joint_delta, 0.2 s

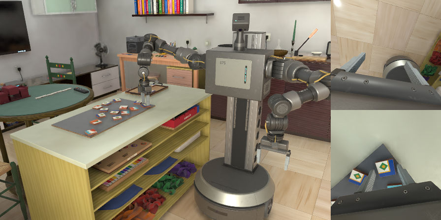R joints 9 108 -23 130 -69 6 151, 285 -535 779, 0 0 -100, 43 90 0, 61. L joints 94 48 -111 108 -72 -3 149, 480 344 685, 0 0 -100, 0 -100 0, 110. Torso joints 552. Base. Camera 1676 592 1375, -77 -54 -34, -56 83 -3

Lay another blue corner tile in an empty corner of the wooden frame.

R494490498497501488498500 B500500500
